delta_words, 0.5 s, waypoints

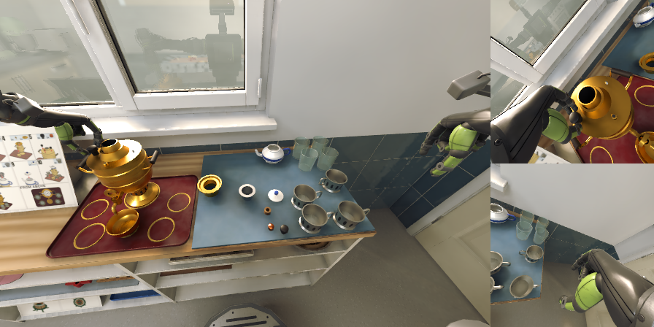R 407 241 278, 1 100 -1, 39 0 92, 38, tips 15 10 124, 15 84 125, 6 43 74, -10 40 66, -22 39 60. L -460 299 403, -1 100 0, -25 0 -97, 25, tips 16 -27 124, 23 -66 125, 7 -67 125, -10 -42 57, -22 -42 51. Base. Head -6 42. Camera 543, 0 67 74, 100 0 0

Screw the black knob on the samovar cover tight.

R right 0 tipleft 1 open 1t500500500i500500500m500500500r500500500l501500500 L right 2 ccw 53 open 3t499501500i500499500m500498500r500502509l500502505 B500500500
